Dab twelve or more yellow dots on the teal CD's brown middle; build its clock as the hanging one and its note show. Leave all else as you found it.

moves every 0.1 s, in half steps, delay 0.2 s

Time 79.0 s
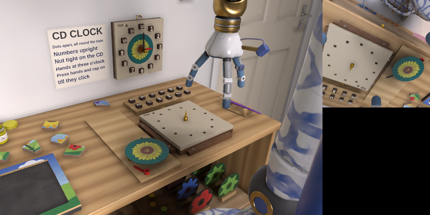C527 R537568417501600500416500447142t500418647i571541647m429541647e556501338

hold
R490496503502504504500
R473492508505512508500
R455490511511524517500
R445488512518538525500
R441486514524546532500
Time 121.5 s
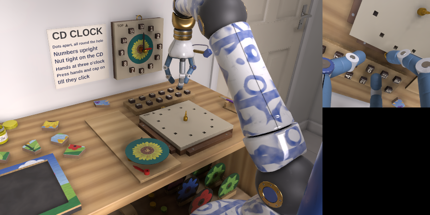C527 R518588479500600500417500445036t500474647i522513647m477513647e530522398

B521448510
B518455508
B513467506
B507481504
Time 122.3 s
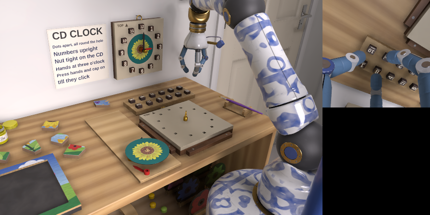C527 R532588506500600500419500441036t500474647i522513647m477513647e547522425

hold
hold
R493518510
R488540521
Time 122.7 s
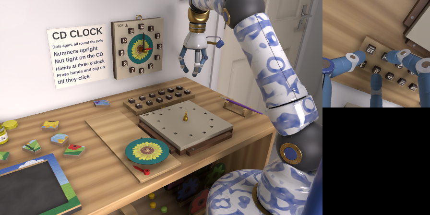C527 R531588505500600500419500441036t500474647i522513647m477513647e547522425

R484558529
R484562525
R489556515
R498542506
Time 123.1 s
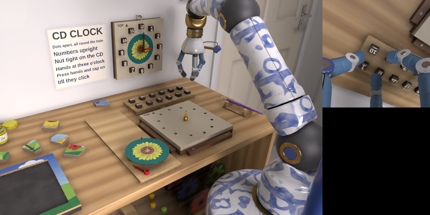C527 R529595509500600500419500441036t500474647i522513647m477513647e545526429

R502524500
hold
hold
hold
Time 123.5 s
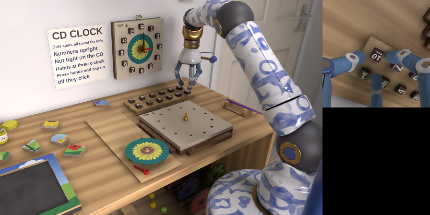C527 R528605511500600500419500441036t500474647i522513647m477513647e544529432

hold
R496516500500502500500m501500500
R494530500
R494536498
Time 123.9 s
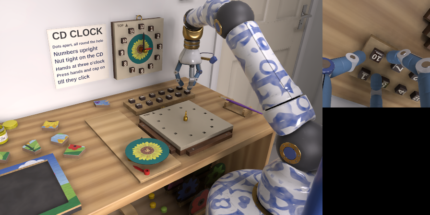C527 R528605511500600500419500441036t500474647i522513647m477513647e544529432

R498530498500502500500
R500518500
hold
hold
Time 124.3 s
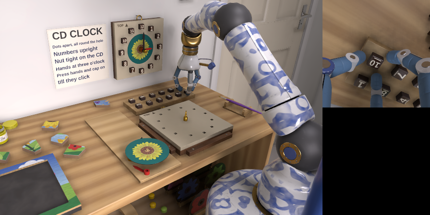C527 R527611511500600500419500442035t500474647i522513647m478513647e543531432

Rt500505500i496498500m504497500
hold
Rt500501500m504497500
Ri496498500m504497500
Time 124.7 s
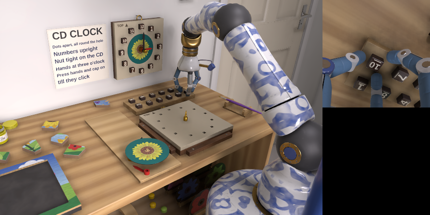C527 R527612511500600500418500442035t500474647i522513647m479513647e543531433

Ri496498500m504497500
Ri496498500
Rt500503499i499500500m501500500
Rt500506498i496498498m504498498
